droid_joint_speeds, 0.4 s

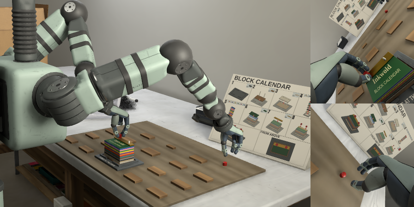R joints 120 25 24 82 20 2 -28, 652 -262 67, 6 -1 -100, 100 -1 6, 28, tips 13 19 105, 20 59 105, 5 60 106, -8 34 55. L joints 136 -7 57 133 61 18 44, 394 21 97, 6 0 -100, -100 1 -6, 8, tips 13 -27 104, 20 -46 105, 5 -50 105, -8 -35 50. Torso joints 656. Base. Camera -388 -1130 566, 61 75 -25, 78 -62 4

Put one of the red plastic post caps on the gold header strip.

[0.00, 0.00, 0.00, 0.00, 0.00, 0.00, 0.00, 0.66, 0.000, 0.000, 0.000, 0.000, 0.000, 0.000, 0.000, 0.000, 0.000, 0.000, 0.000, 0.000, 0.00, 0.00, 0.00, 0.02, 0.00, 0.01, 0.02, 0.89, 0.001, 0.012, 0.003, 0.000, -0.003, 0.000, -0.002, -0.011, 0.004, 0.000, 0.000, 0.000, 0.000, 0.000, 0.000, 0.000]
